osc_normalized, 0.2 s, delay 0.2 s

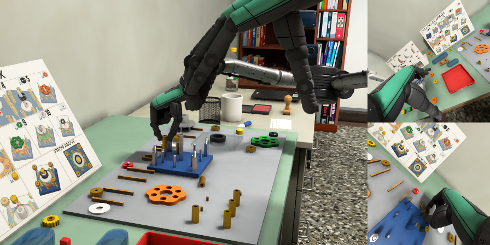R 662 -237 78, 3 -3 -100, 100 6 3, 1, tips 16 35 124, 17 58 125, 7 45 62, -10 43 56, -22 42 51. L 423 292 307, 0 0 -100, -100 0 0, 96, tips 15 12 123, 21 -106 124, 4 -106 125, -13 -107 122, -28 -104 102. Base. Camera 401 732 408, 21 -94 -28, -98 -22 1

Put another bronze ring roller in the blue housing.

[0.000, 0.001, -0.035, 0.000, 0.000, 0.000, 1.00, 0.000, 0.000, 0.000, 0.000, 0.000, 0.000, 0.000, 0.000, 0.000, 0.000, 0.000, 0.000, 0.000, 0.000, 0.000, 0.000, 0.000, 0.000, 0.000, 0.000, 0.000, -1.00, 0.000, 0.000, 0.000, 0.000, 0.000, 0.000, 0.000, 0.000, 0.000, 0.000, 0.000, 0.000, 0.000, 0.000, 0.000, 0.000, 0.000, 0.000]
